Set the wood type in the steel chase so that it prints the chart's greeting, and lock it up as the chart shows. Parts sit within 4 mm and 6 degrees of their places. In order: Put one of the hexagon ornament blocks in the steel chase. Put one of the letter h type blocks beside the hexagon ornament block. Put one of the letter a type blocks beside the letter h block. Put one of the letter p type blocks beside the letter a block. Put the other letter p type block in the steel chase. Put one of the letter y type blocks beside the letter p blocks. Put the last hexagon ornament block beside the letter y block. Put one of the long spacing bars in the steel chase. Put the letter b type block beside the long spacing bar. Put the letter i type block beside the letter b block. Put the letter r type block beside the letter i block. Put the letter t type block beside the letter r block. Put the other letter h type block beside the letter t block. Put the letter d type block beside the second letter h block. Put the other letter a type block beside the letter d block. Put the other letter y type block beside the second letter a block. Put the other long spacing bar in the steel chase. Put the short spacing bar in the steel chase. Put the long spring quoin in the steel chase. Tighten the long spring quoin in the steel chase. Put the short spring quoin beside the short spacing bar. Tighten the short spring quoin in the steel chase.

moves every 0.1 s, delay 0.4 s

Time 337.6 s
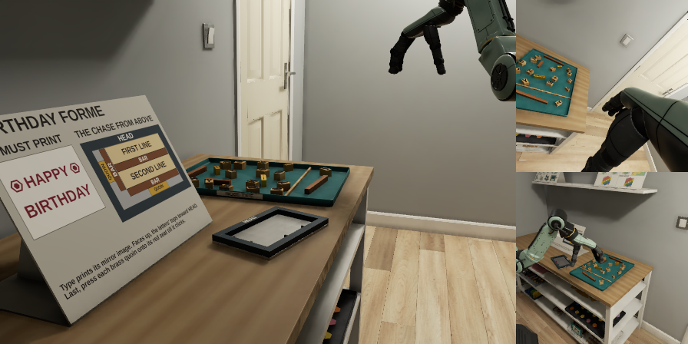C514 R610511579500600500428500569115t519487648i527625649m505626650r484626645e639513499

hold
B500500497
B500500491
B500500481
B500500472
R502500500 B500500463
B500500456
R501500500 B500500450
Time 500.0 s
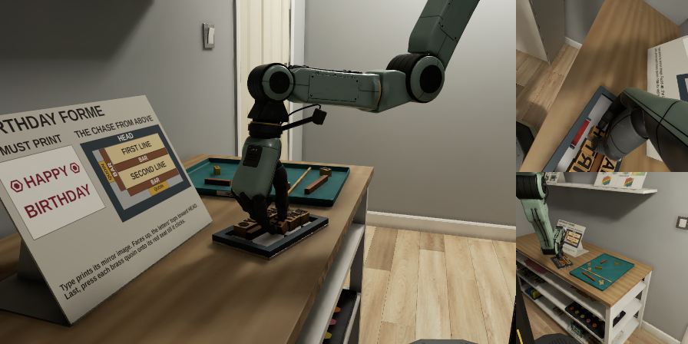C514 R509580465528590535445544429010t520536649i521577650m509554576r486552567e584514505

R498478510499503501500i499500500m500500507
R496484523497506502500i499501500m500499505r501499506
R493492537495509504500m500497505r501499506
R492496546493512506500m499498505r501499506
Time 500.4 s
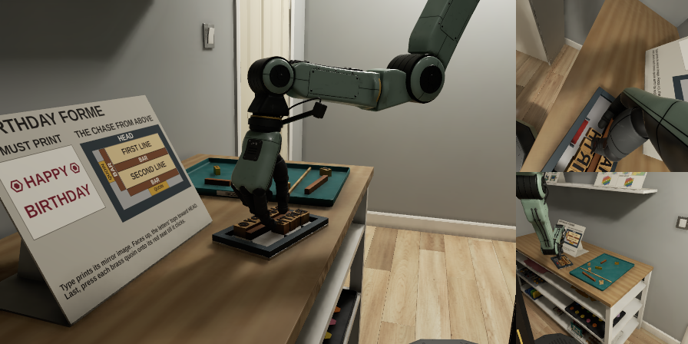C514 R509574465527590534444544429011t520535649i521577650m509554578r486550569e585515505

R491497552493513507500m499500506
R491498553494513508500r500500502
R492500552494514508500m500501502
R492501552495514509500
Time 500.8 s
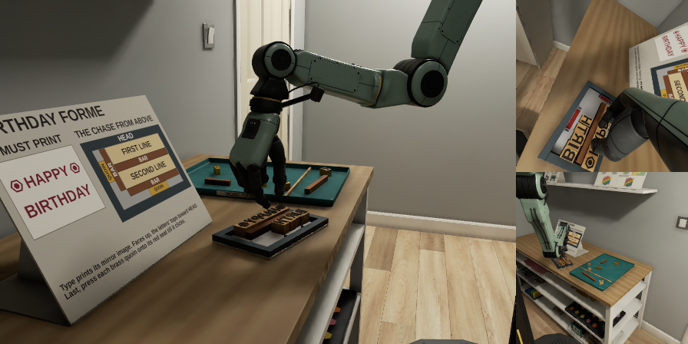C514 R506570480525594523433534435010t520535649i521578650m508551585r487549577e590518513

R492502552495513509500m500500501
R492503552496513509500
R492504552496514510500
R492505549497513510500
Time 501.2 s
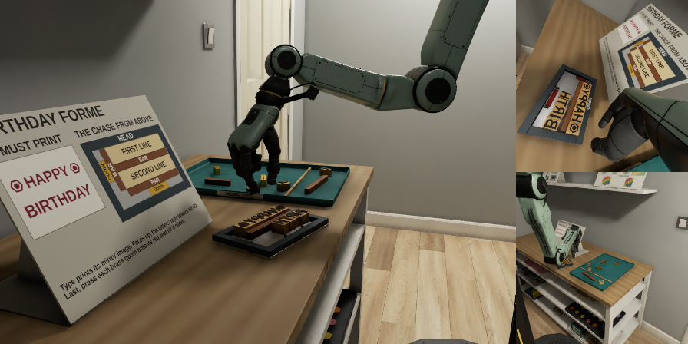C514 R502569500518598511418521446011t520535649i521578650m508552589r487549579e597521521

R493505544498512509500
R495504533499509506500
R497503520500506504500
R498501509
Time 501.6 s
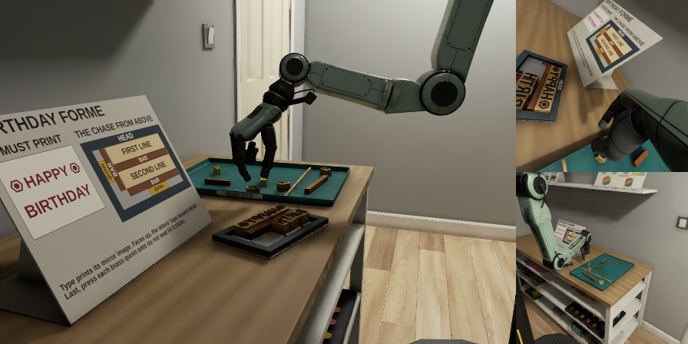C514 R498571523504600501407504464011t520535649i521578650m508552590r487549579e606523526

hold
R500500500
hold
Rt500497500i500502500
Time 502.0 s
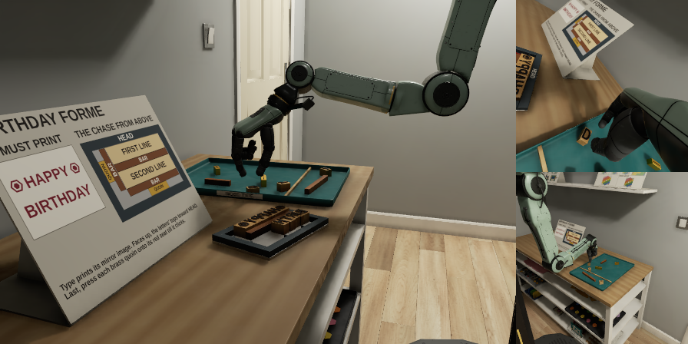C514 R496572535496600498403495475011t520535649i521578650m508552590r487549579e610524528

R500502498t499494500i499506500
R501504495t500493500i499506500
R501508493t500495500i499505500
R501512492
R502514495
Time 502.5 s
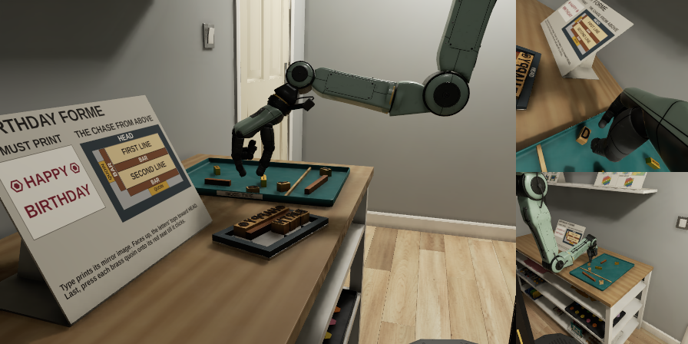C514 R496572535496600499403495475013t520533649i521579650m508552590r487549579e610524528

R501514498
R500511499
R500507500
R500504500
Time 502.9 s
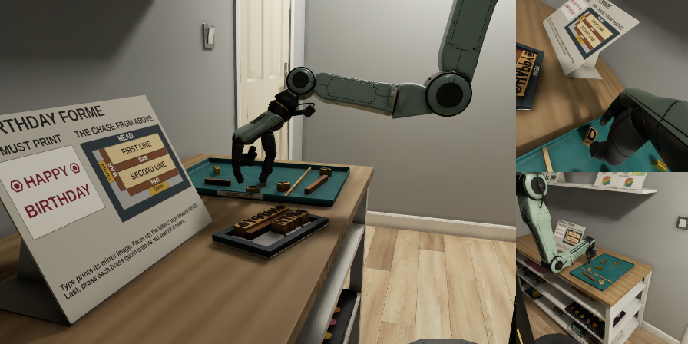C514 R497577532496600499403496475022t519528649i520585650m508552590r487549579e611524527

hold
hold
hold
Rt500504500i500497500
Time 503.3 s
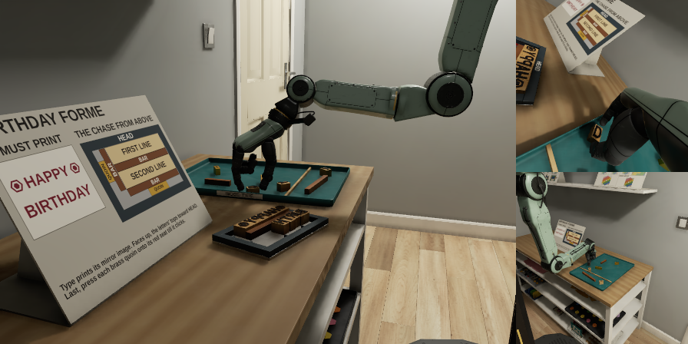C514 R497581532496600499403496475022t519528649i520585650m508552590r487549579e611524527

Rt500505500i500495500
Rt500505500
Rt500504500i501495500
Rt500504500i501495500
Rt500501500i500498500
Rt500503499i500497499m500500499
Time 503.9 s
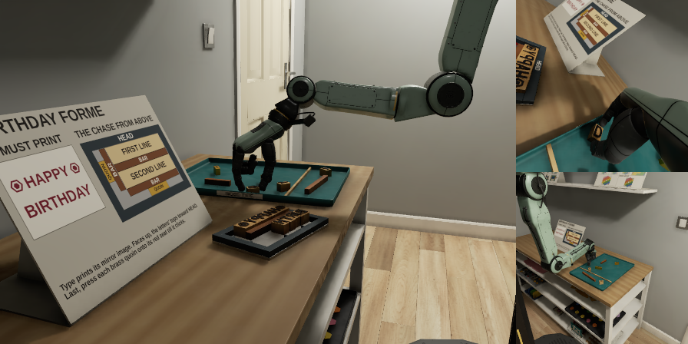C514 R497581532496600499403495475017t520531649i520582650m508552590r487549579e611524527

Rt501506498i501493498m500500497r500500497
Rt501510497i501490497m500499496r500500496
Ri501491498m500500496
R500496500i501491498m500500496r500500497
R500489500m500500496r500500497
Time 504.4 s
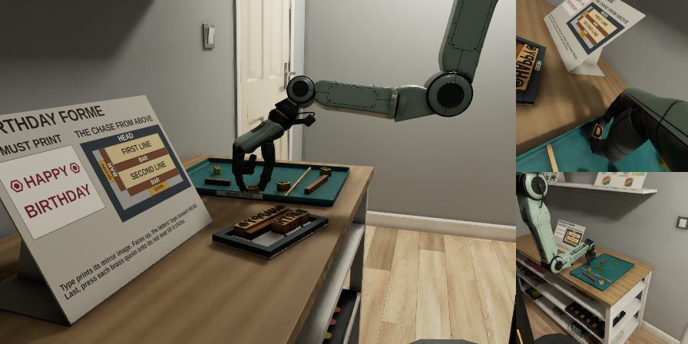C514 R497581532496600499403495475014t520533649i520579650m508552590r487549579e611524527

R500482499500499500500m500500496r500500497
R501476498500498500500m500500496r500500497
R501478494500494499500m500500496r500501497
R502487487500489499500
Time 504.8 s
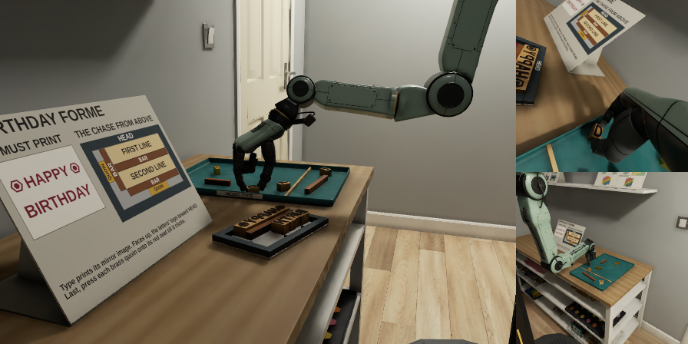C514 R497579532496600499403496475012t520534648i520578650m508552584r487549575e611524527

R502495480500482498500m500501497r500501497
R503497473501475498500
R504497469501472498500
R505498467501471497500m500501499r499502499
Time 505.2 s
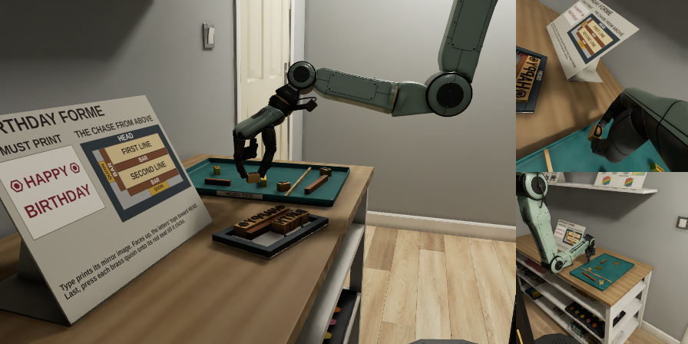C514 R497570530496600499405496468012t520534648i520578650m508552579r487549571e610524528

R504498466501470497500
R504499466501469498500
R505499466501469498500
R506499465502470498500
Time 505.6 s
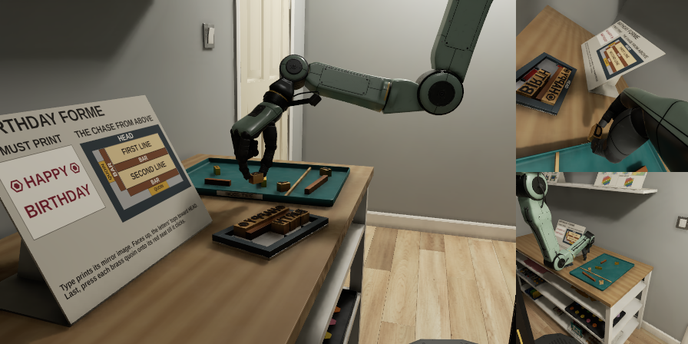C514 R499569519498600500420499440012t520534648i520578650m508553577r487550568e605523528

R506500465502470499500
R505501466502469499500
R505501466502469499500
R506501466502470499500
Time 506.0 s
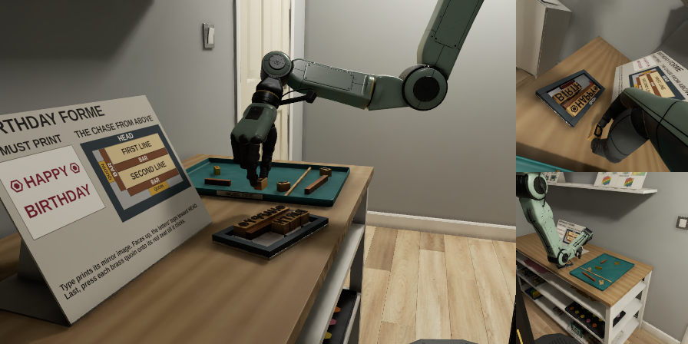C514 R501569504501600503456503410013t520534648i520578650m508554576r486552568e594520526

R506501466502470500500
R506501467502470501500
R507502467502470501500
R507503466502471500500
